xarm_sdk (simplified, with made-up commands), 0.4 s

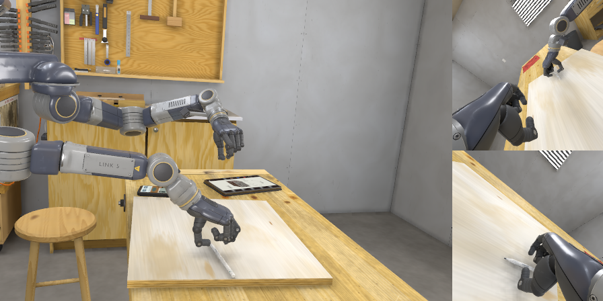R 657 212 35, 9 8 -99, 76 64 12, 16, tips 17 25 106, 17 69 108, 6 44 74, -10 40 66, -21 39 59. L 521 466 174, 31 -15 -94, -74 58 -34, 16, tips 17 -25 106, 17 -69 107, 6 -43 74, -10 -40 66, -21 -39 60. Camera 1112 -571 468, -49 85 -21, 86 51 7
right.set_servo_cartesian([657.1, 211.5, 34.9, 173.0, -0.1, 130.5])
right.set_gripper_position(145)
right.move_thumb(16.9, 25.0, 106.0)
right.move_index(16.9, 69.0, 108.0)
right.move_middle(6.2, 43.6, 74.2)
right.move_ring(-10.0, 39.9, 66.2)
right.move_little(-21.3, 39.2, 59.4)
left.set_servo_cartesian([521.3, 466.0, 173.7, -160.1, 4.0, -126.9])
left.set_gripper_position(141)
left.move_thumb(17.1, -25.1, 106.1)
left.move_index(17.3, -68.6, 107.4)
left.move_middle(6.2, -43.4, 74.3)
left.move_ring(-9.9, -40.1, 66.1)
left.move_little(-21.4, -39.1, 59.6)

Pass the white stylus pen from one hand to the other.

right.set_servo_cartesian([657.4, 211.3, 34.5, 172.7, 0.0, 130.4])
right.set_gripper_position(146)
right.move_thumb(16.8, 24.8, 106.1)
right.move_index(16.6, 69.1, 107.9)
right.move_middle(6.2, 43.3, 74.2)
right.move_ring(-9.6, 40.1, 66.2)
right.move_little(-20.5, 39.2, 60.0)
left.set_servo_cartesian([536.9, 426.4, 191.4, -151.9, 0.4, -141.7])
left.set_gripper_position(143)
left.move_thumb(17.0, -24.9, 106.2)
left.move_index(17.3, -68.8, 107.4)
left.move_middle(6.2, -43.9, 74.3)
left.move_ring(-10.0, -40.2, 65.9)
left.move_little(-21.0, -39.1, 59.6)
